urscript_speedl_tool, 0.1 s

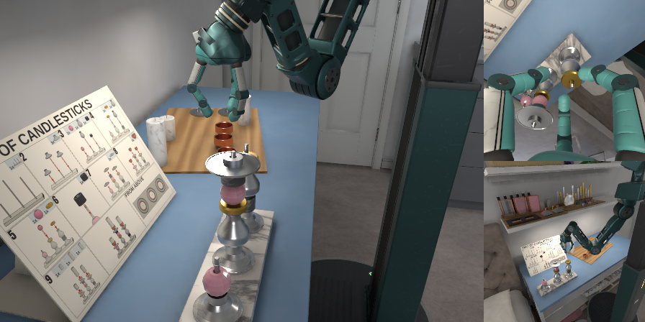R -32 260 741, 0 100 -2, 99 0 10, 44, tips 0 -31 152, 27 15 152, -26 15 152. Base. Camera 1285, 0 45 89, 100 -1 0

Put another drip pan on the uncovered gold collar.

speedl(in_tool([0.234, -0.005, 0.042, -0.02, 0.00, 0.36]), a=5)
rq_move(178)
set_thumb([0.000, 0.000, 0.000])
set_index([0.000, 0.000, 0.000])
set_middle([0.000, 0.000, 0.000])
set_base([0.000, 0.000, 0.00])
